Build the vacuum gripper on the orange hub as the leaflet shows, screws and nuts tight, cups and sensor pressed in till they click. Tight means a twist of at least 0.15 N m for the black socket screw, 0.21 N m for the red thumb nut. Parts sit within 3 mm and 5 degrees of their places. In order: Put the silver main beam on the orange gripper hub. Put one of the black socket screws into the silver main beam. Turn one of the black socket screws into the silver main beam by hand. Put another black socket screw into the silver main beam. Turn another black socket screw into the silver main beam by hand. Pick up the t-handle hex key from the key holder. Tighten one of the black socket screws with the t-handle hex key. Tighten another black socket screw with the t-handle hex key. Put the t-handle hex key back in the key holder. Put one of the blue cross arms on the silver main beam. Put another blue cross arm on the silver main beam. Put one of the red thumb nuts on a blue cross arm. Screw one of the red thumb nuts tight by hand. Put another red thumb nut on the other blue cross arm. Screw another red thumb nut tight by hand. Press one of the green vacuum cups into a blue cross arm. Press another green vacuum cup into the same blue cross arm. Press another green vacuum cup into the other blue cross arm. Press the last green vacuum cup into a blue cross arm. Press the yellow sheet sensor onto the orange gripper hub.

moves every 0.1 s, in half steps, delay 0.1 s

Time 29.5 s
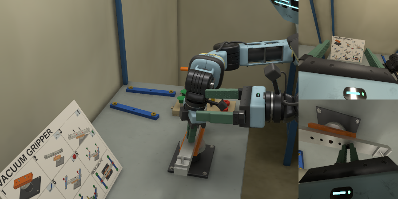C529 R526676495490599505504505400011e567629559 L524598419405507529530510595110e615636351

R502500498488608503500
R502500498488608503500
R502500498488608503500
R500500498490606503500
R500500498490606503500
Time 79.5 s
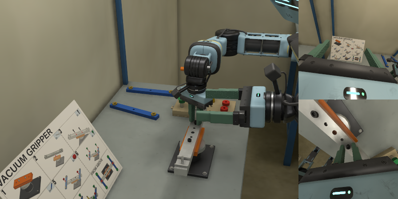C529 R534676521500600501428500569022e573626587 L524598419405507529530510595110e616636351

hold
R500500500500500500478
hold
hold
hold
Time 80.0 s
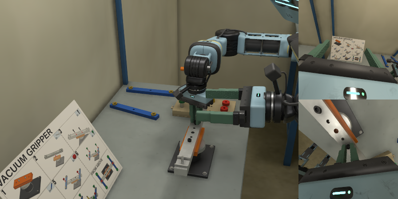C529 R534676521501600501425500566012e573626587 L524598419405507529530510595110e616636351

R500500500500508500500
R500500500500546500500
R500500500500586500500
R500500500500604500500
R500500500500608500500
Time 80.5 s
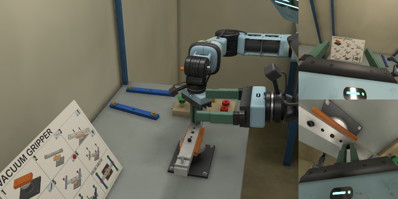C529 R534676521501600501460500592012e573626587 L524598419405507529530510595110e616636351

R500500500500608500500
R500500500500608500500e500494500
R500500500500608500500
R500500500500608500500
R500500500500608500500
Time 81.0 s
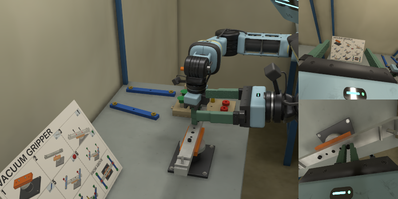C529 R534676521501600501557499582012e573626587 L524598419405507529530510595110e616636351

R500500500502608500500
R500500500502608500500
R500500500500608502500
R500500500500608502500
R498500500500608500500
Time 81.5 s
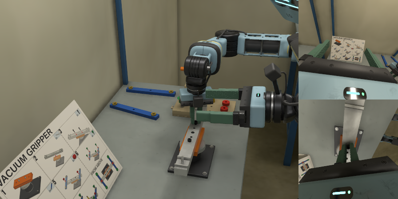C529 R534676521501600501600499495012e573626586 L524598419405507529530510595110e616636351

R498500500500608500500
R498500500502608502500e500494500
R498500500502608500500
R498500500500608500500
R498500500500610502500
